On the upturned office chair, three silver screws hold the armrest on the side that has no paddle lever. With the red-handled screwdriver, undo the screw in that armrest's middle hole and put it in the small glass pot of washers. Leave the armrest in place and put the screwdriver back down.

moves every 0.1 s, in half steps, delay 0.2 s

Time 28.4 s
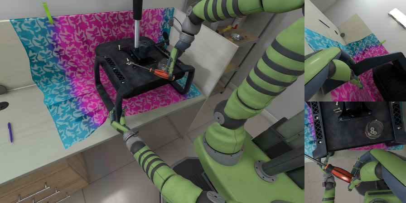C549 R526598381477560424497578563025t514523648i522562644m506563644e583507329 L471660374499500600600500501022t516477649i521439641m506441641e547612256

L527496479500494500500
L531496477500494502500
L535496476502492502500
L535496476t502478498i499521493m500503498
L533498476500494502500
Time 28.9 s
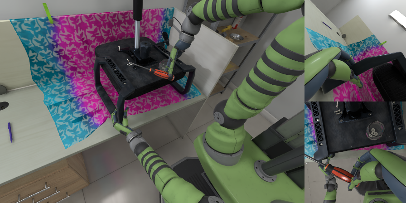C549 R526598381477560424497578563025t514523648i522562644m506563644e583507329 L474660371496500600600499504021t516475649i521437641m506440641e546609253

R504496498 L525496479i498523492m500504498
L518496484500496502500
L512496487
R502498500
hold
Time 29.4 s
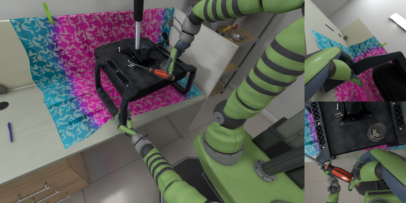C549 R526598380477560424497578563025t514522648i522562644m506563644e583507329 L479660369492500600600499508019t516472649i522436642m506440641e545606249

hold
hold
L496496500
R502498498
hold
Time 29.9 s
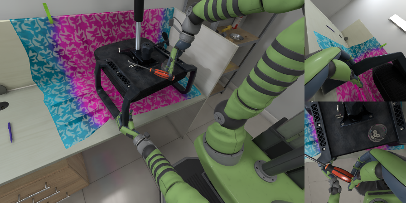C549 R526598381477560424497578563025t514522648i522562644m506563644e583507329 L480660368491500600600500509020t516475649i521439641m506441641e545605249

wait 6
R502498500
hold
hold
hold
hold
hold
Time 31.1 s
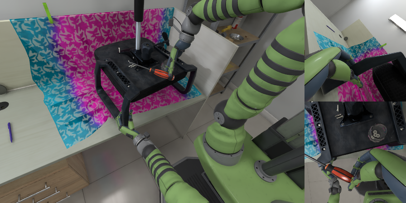C549 R526598381477560424497578563025t514522648i522562644m506563644e583507329 L480660368491500600600500509020t516475649i521439641m506441641e545605249

hold
hold
hold
hold
hold
Ri498479492
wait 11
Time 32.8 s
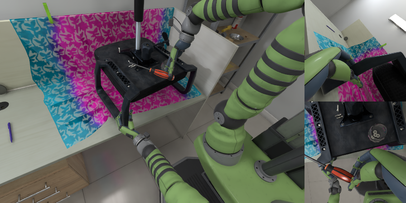C549 R526598381477560424497578563025t514523648i523562644m506563644e583507329 L480660368491500600600500509020t516475649i521439641m506441641e545605249

hold
hold
Lt501477497i499519493
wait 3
L500496498
L502496496
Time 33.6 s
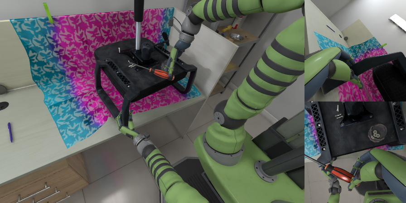C549 R526598381477560424497578563025t514523648i523562644m506563644e583507329 L480660368491500600600499509022t516477649i522439641m506441641e545605249

L507496495500500502500
L513496491500498502500
L521496488500496502500
L528496485500494502500
L534496482500494502500
L543496479500492502500
